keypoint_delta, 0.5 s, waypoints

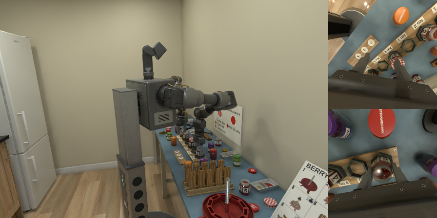R 231 628 1305, 0 100 0, 17 0 -99, 51. L 116 528 1454, 0 100 0, 73 0 68, 68. Base. Camera 692, -1 22 97, 100 5 0

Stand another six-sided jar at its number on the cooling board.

R500501500497501517503501484 L500500500471500472529500527 B500500500
